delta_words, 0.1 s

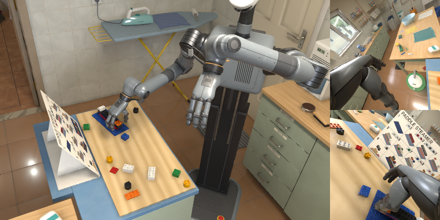R -184 1101 1272, 3 100 4, -78 5 -63, 70, tips 17 6 124, 28 91 125, 6 94 125, -13 40 67. L 141 653 827, 0 100 0, 35 0 94, 96, tips 17 13 122, 29 -106 123, 6 -107 125, -18 -107 121. Camera 1191, 3 62 79, 100 -5 0

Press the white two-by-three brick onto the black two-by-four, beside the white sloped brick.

R right 15 up 1 near 49 tipnear 1 ccw 7 close 13t500504500i499493500m500489500r500500500 L right 0
